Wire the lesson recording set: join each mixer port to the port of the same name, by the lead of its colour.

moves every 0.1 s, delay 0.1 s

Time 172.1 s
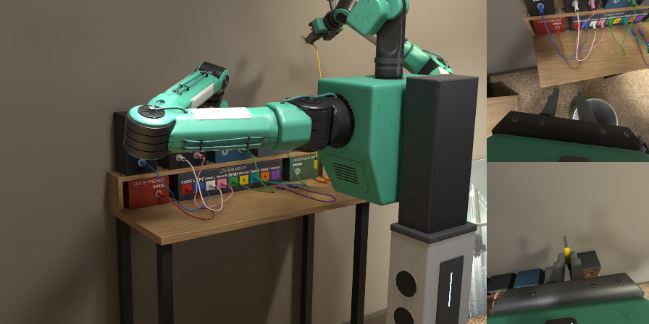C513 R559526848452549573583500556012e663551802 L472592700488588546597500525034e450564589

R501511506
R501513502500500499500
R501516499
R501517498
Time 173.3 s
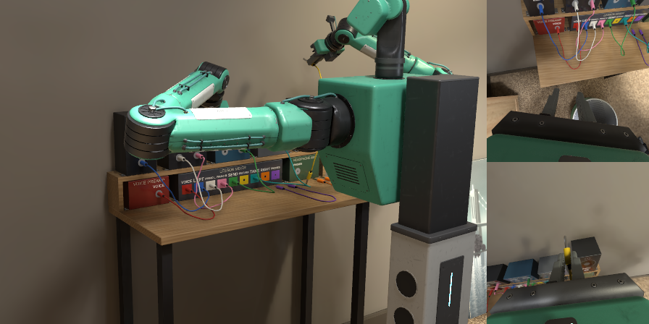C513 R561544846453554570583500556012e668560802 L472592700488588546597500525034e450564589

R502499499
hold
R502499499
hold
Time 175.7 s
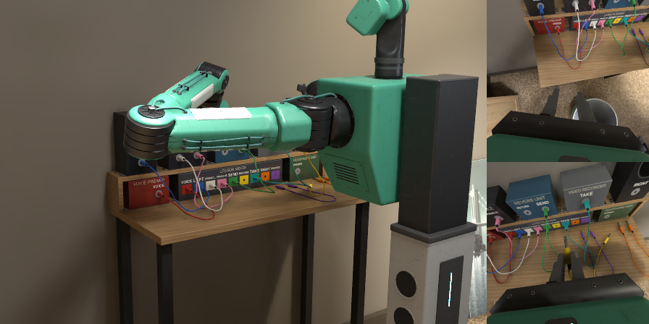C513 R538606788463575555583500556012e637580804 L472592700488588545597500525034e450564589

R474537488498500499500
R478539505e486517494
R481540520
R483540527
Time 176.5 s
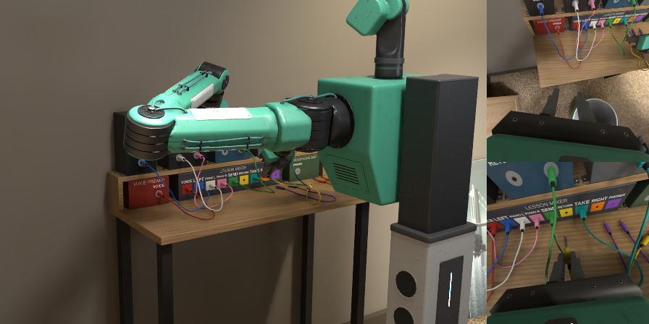C513 R517640794465578552583500556012e624596799 L472592700488588545597500525034e450564589

R490524518
R495512511
R499503505
hold
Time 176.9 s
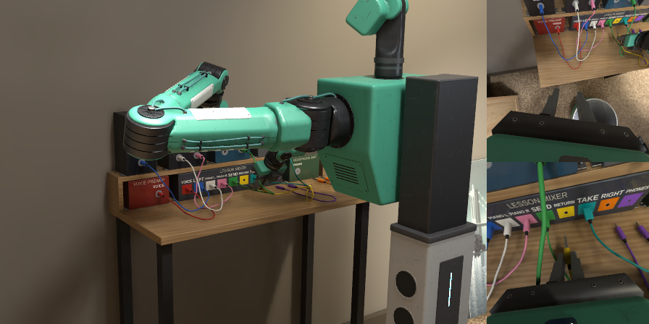C513 R512651802464577552582500557012e622600797 L472592700488588545597500525034e450564589

R501498501
hold
hold
hold
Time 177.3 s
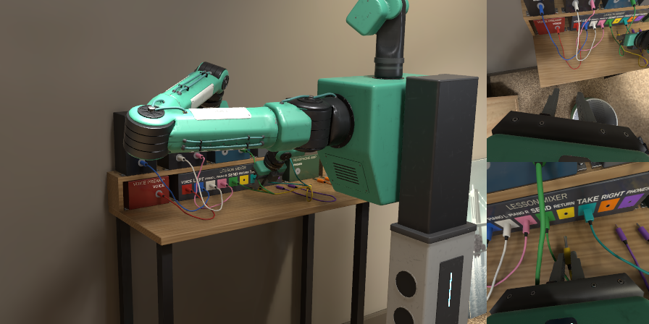C513 R512651803464577552582500557012e622600797 L472592700488588546597500525034e450564589

hold
hold
R501499500
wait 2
R497496511
R493494521
R491494523
R492496520501501501500e493495500
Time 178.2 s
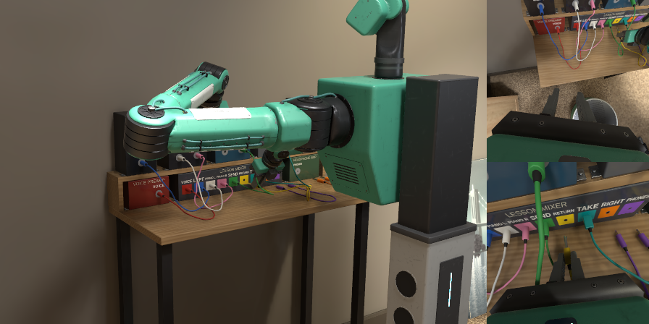C513 R510650807464577552582500557012e621599797 L472592700488588546597500525034e450564589

R494497515e493495500
R496498510
R497499506
R498499505
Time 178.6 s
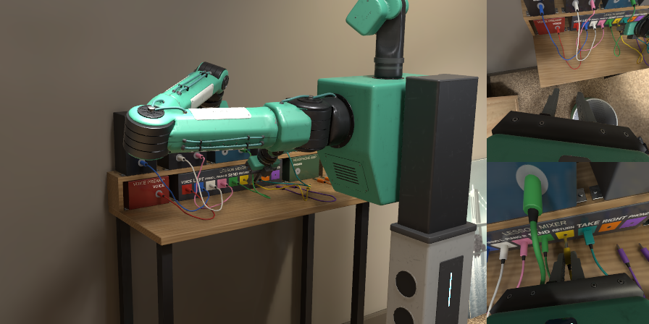C513 R506649815464577553583500556012e618598797 L472592700488588546597500525034e450564589

R499499503
hold
hold
hold
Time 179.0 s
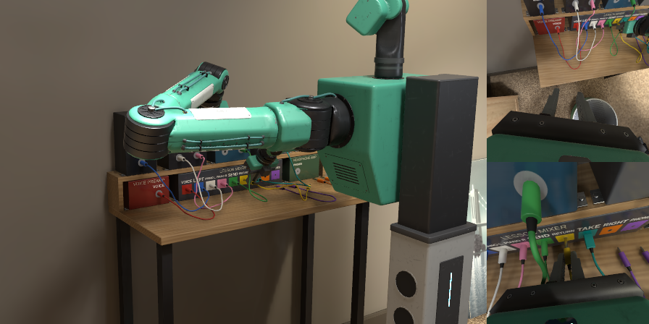C513 R506650816464577553583500556012e618598797 L472592700488588546597500525034e450564589

hold
hold
hold
R499498502
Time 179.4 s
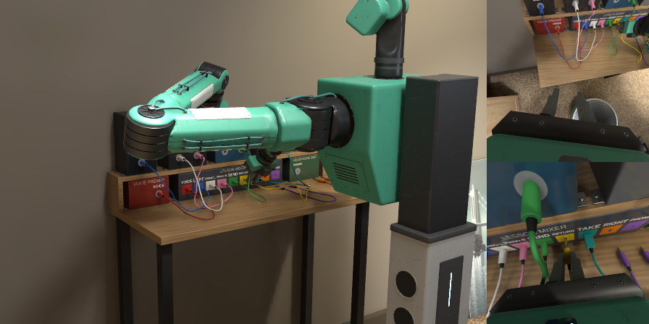C513 R506650816464577553583500556012e618598797 L472592700488588546597500525034e450564589

R497499505
R496499507
R496499507
R496498508
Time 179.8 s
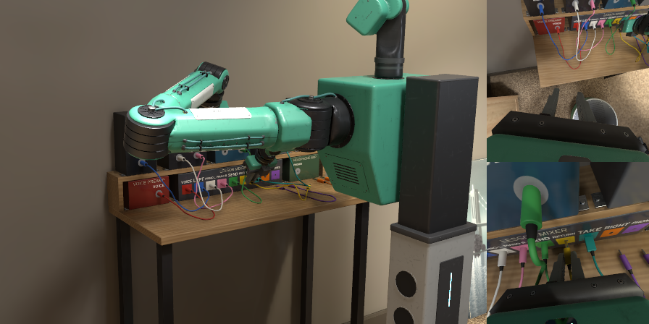C513 R504650818464577553583500556012e617598797 L472592700488588546597500525034e450564589

R495498508
R495498508
R494498510
R492498512
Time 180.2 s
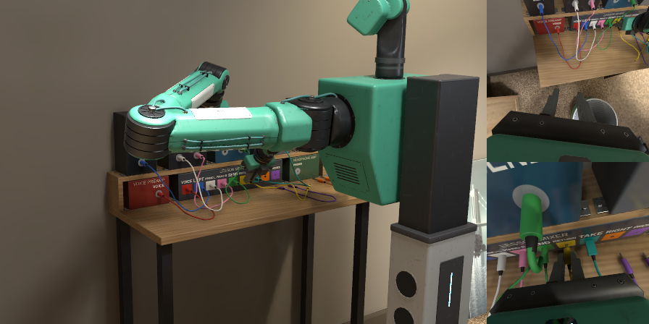C513 R504650819465577553583499556012e616598796 L472592700488588546597500525034e450564589

R493498512
R495498509
hold
hold
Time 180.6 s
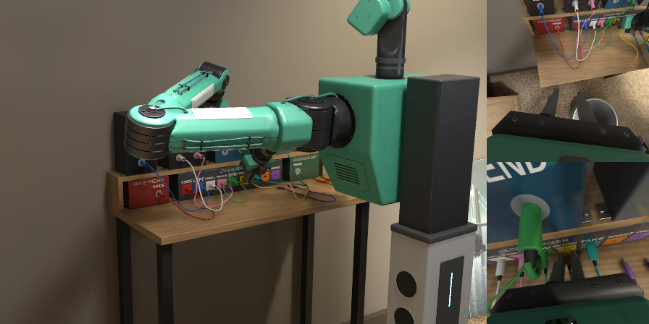C513 R502650821464576554583499556012e615598796 L472592700488588546597500525034e450564589

hold
R499498502
R502498498
R502498497
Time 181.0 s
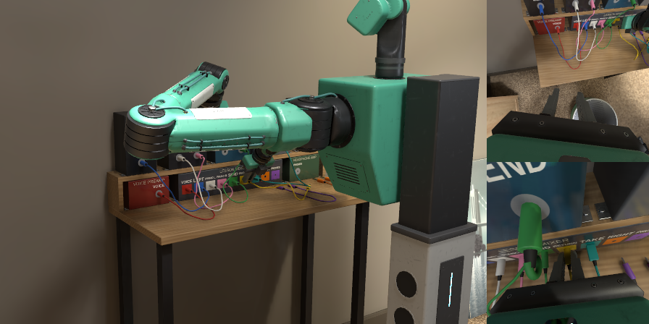C513 R502650821464576554583499556012e615598796 L472592700488588545597500525034e450564589

hold
hold
hold
R502498499500500500500
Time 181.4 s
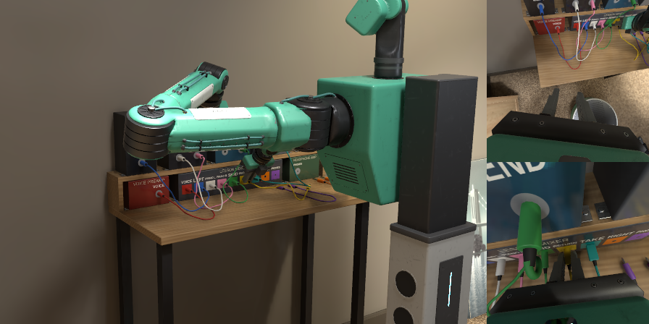C513 R502650821464576554583500556012e615598796 L472592700488588546597500525034e450564589

hold
R502498499
hold
R502498499499500500521
hold
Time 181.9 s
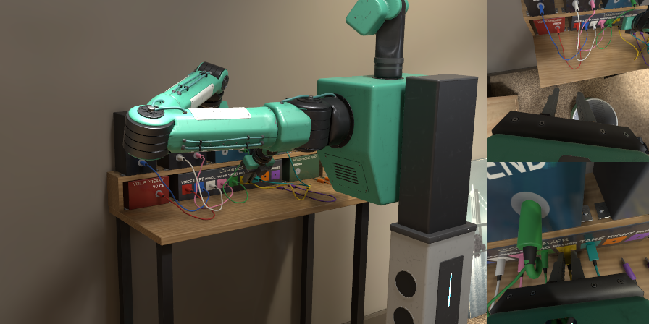C513 R502650821464575555583499556012e616598796 L472592700488588546597500525034e450564589

hold
hold
R501498500
R506490493498500499500
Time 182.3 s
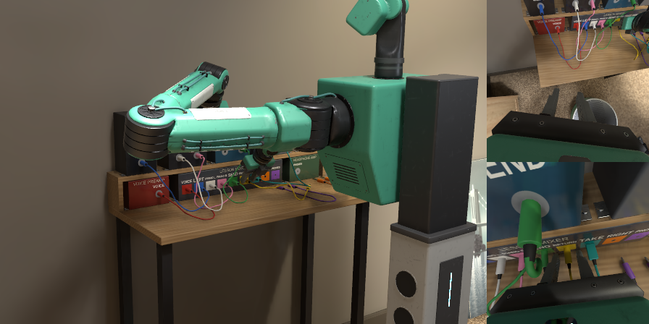C513 R503650821464576554583499556033e616598796 L472592700488588546597500525034e450564589

R512478485
R516466479
R518458474e511483508
R520460472e510484507
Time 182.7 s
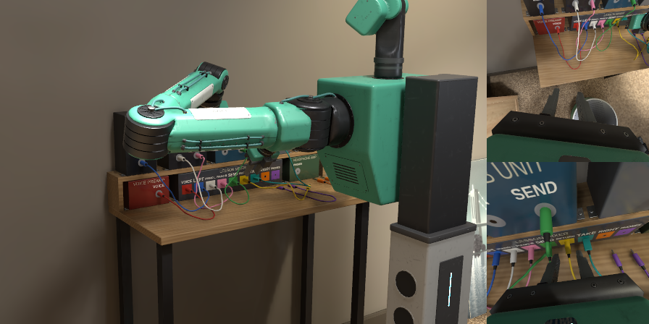C513 R507639814464576553583500556033e619595798 L472592700488588546597500525034e450564589

R520461473e509485506
R520461473e508483506
R521461474
R528466487500504500500
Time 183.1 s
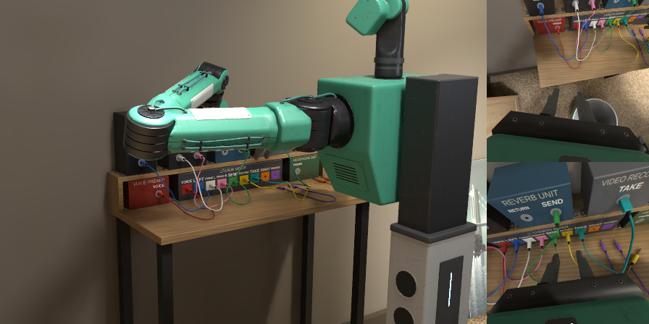C513 R515622802464576553582500557033e624588801 L472592700488588546597500525034e450564589

R536474505500509500500
R541484521499512499500
R542491531500513499500e530494504
R541495534500514500500e530493503
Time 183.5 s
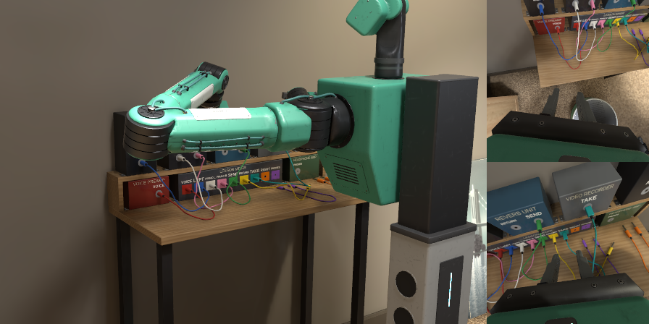C513 R531612806472577557589500545033e633583803 L472592700488588546597500525034e450564589

R541496535500515500500e531495502
R541501534500516500500e528500500
R540510532500516500500e525505498
R535524528501517500500e517511497
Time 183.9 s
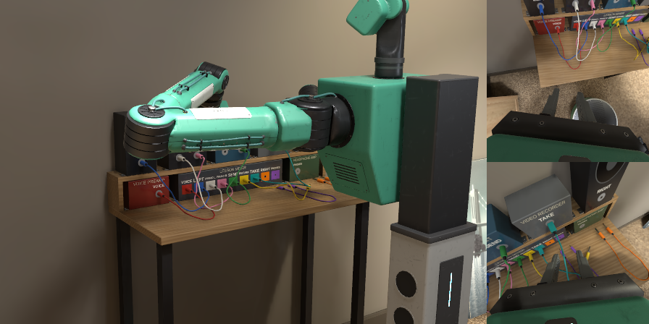C513 R548612821485577562597500523033e646582804 L472592700488588546597500525034e450563589

R528536522501518500500e508514497
R519543514500517500500
R512546508500515500500
R508542504501512500500
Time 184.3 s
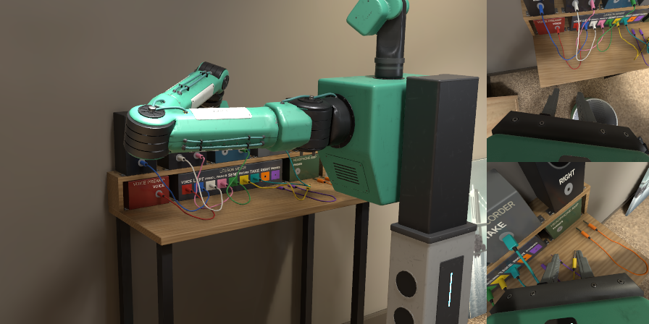C513 R559629830502577564600500497033e651588802 L472592700488588545597500525034e450564589

R507534503501510500500
R505520502500506500500
R502508500
R501501499
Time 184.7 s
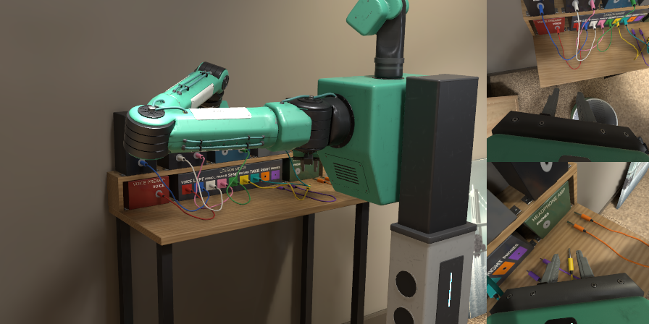C513 R561642831510576564599500485033e649596801 L472592700488588546597500525034e450564589

hold
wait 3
R501500500
hold
R500499499
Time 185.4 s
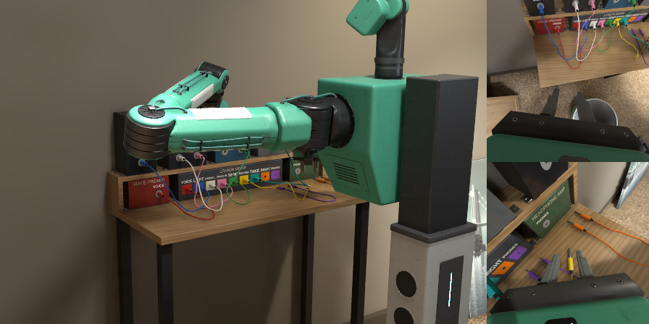C513 R561642831510576564599500485033e649596800 L472592700488588546597500525034e450564589

hold
R501499500
hold
R502503499e498497501
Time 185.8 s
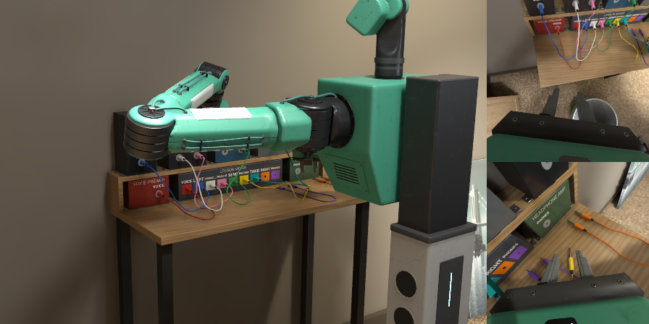C513 R560642831510576564599500485033e649596800 L472592700488588546597500525034e450564589

R503511495500502500500e497503499
R504520493500503500500e497510497
R504526493500503500500
R503526495500502500500
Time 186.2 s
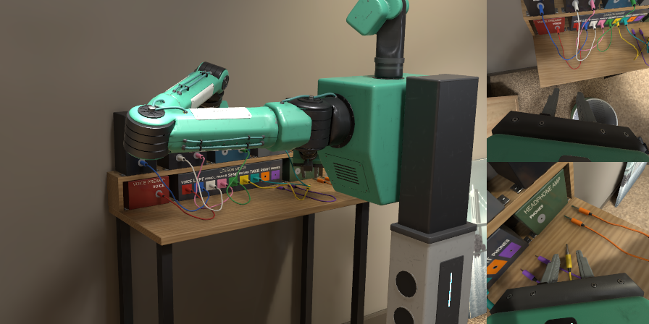C513 R561649829512576563598500482033e648598800 L472592700488588546597500525034e450564589

R502522497
R502516498500501500500
R501508499
hold
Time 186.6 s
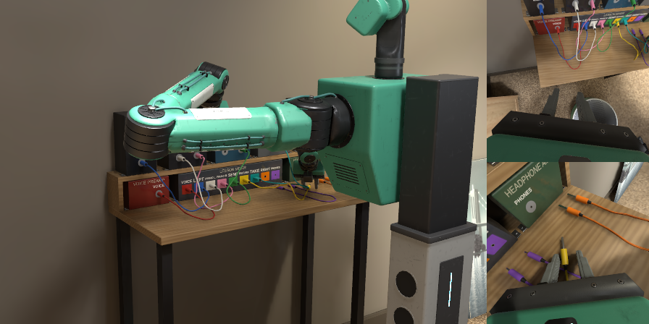C513 R562658828513576563598500480033e647603798 L472592700488588546597500525034e450564589

R501500500
R502500500
hold
hold
hold
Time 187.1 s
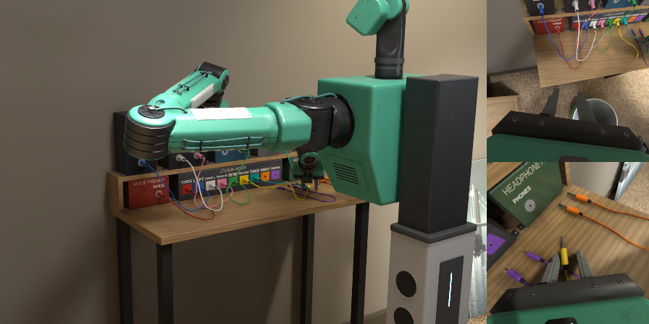C513 R562658828513576563598500480033e647603798 L472592700488588546597500525034e450564589

R501499499500500500467
hold
hold
hold
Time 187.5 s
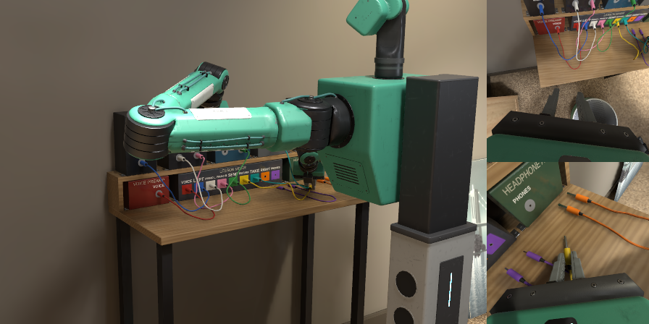C513 R562658828513576563598500480012e647603798 L472592700488588546597500525034e450564589

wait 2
R500495495
R498486484
R497475474500499500500e495493503
R499463472500496500500e499487505
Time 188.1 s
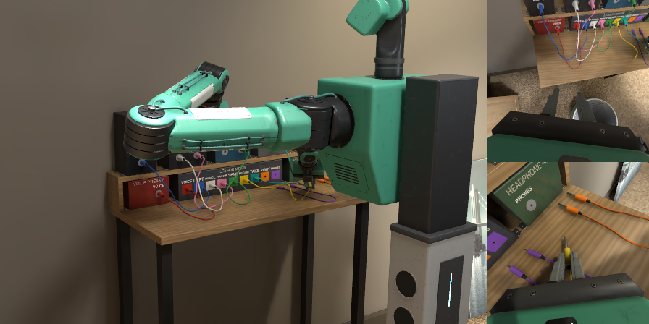C513 R561656825513577563598500480012e647603798 L472592700488588545597500525034e450564589

R506459473500491500500e511484505
R518465472500480500500e533481503
R520473468500474500500e541482501
R507476462500478500500e520486502
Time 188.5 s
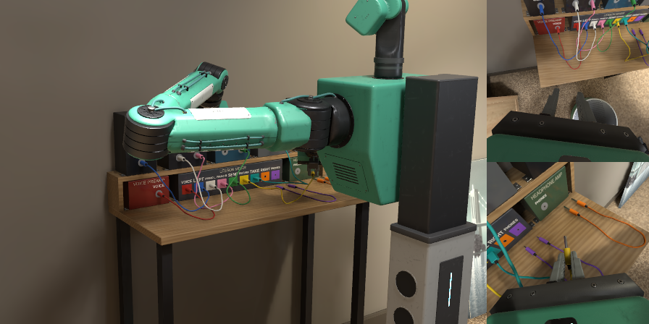C513 R564640813502576565600500497012e653596800 L472592700488588546597500525034e450563589

R489475459499486500500
R474475460
R469475462500498499500e450494506
R474471463e448476507
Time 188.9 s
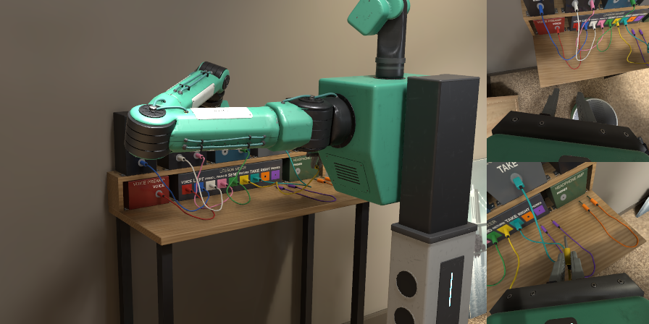C513 R560629796487577563598500520012e651593801 L472592700488588546597500525034e450564589

R477466470500498500500e456455508
R472464486500494501500e467443506
R463469499500490500500e474449502
R454482506499489500500e475472498
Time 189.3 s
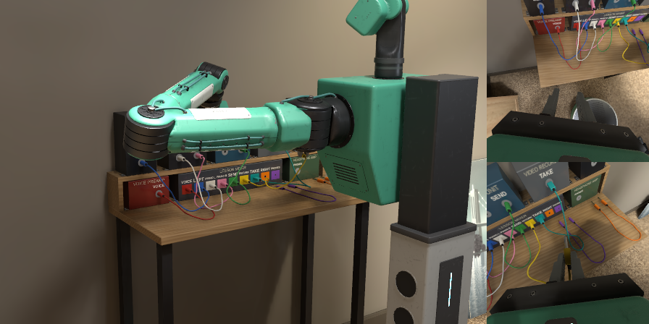C513 R548615784484576563597500524012e632575804 L472592700488588546597500525034e450564589

R447494508499489501500e471489495
R445501508500489501500e469498493
R445503508501489501500e469503492
R446503507501489501500e469508491
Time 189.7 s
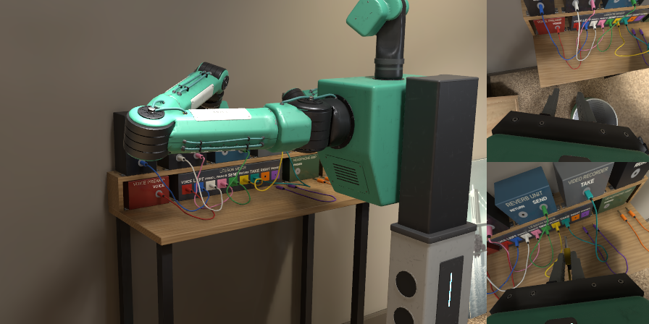C513 R522611788474576559591499542012e615567801 L472592700488588545597500525034e450563589

R447505508500490501500e471514490
R449509511500491501500e471512489
R456514514500492501500
R470521515500495501500
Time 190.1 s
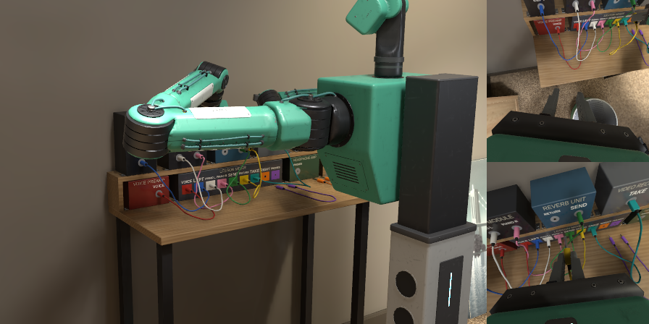C513 R501614791466576555585499553012e605570798 L472592700488588546597500525034e450563589

R485519514
R496512509
R500502503
R501499501
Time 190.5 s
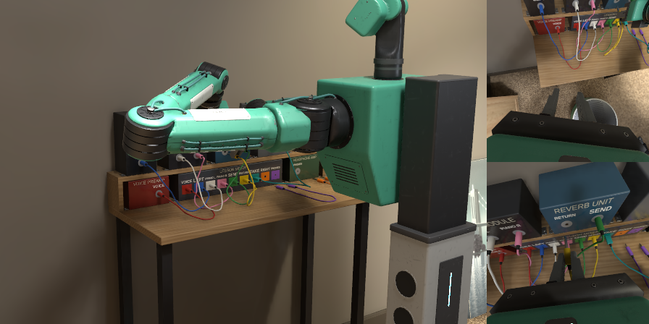C513 R492621796464576554583500556012e601575796 L472592700488588545597500525034e450564590

hold
hold
hold
hold
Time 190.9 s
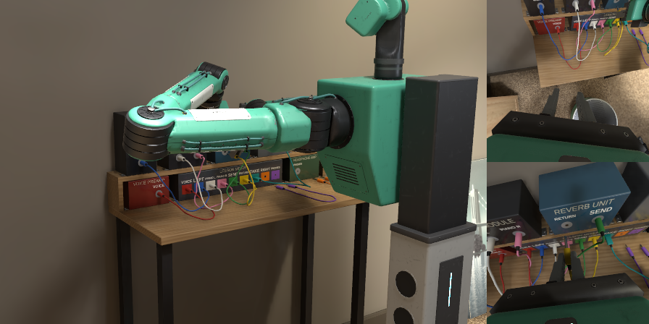C513 R491621797464576554583500556012e601575796 L472592700488588546597500525034e450564589

hold
hold
R502499499
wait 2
R500498509
R498497517499500499500
R497497515
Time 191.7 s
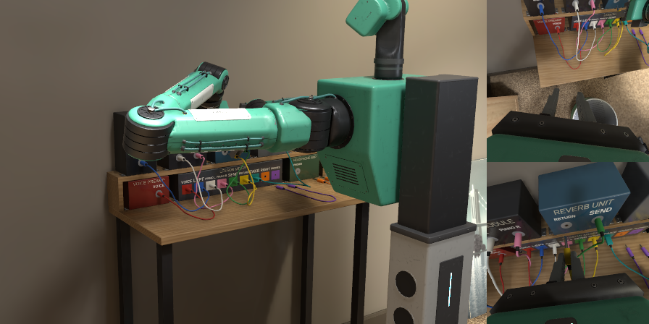C513 R491621798464576554583500556012e601575796 L472592700488588546597500525034e450564589

R496498510e495496498
R496499507
R497498505
R500499503
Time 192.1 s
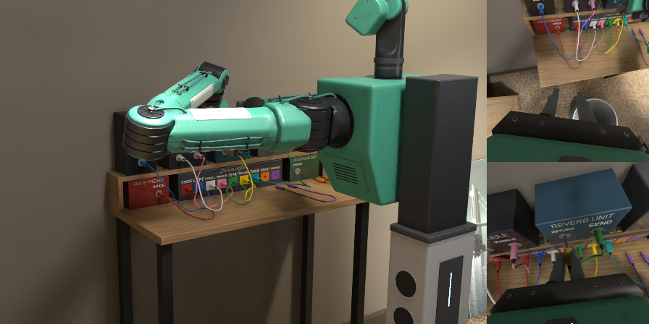C513 R489621804464577553583500556012e600574795 L472592700488588546597500525034e450564589

R501499501
hold
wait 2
R500499502
R498499505
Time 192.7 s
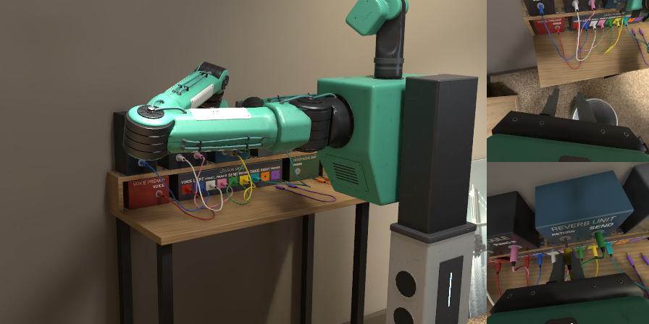C513 R489621804464577553583500556012e600574795 L472592700488588546597500525034e450564589

R497499506
R497499507
R496499508
R496499508
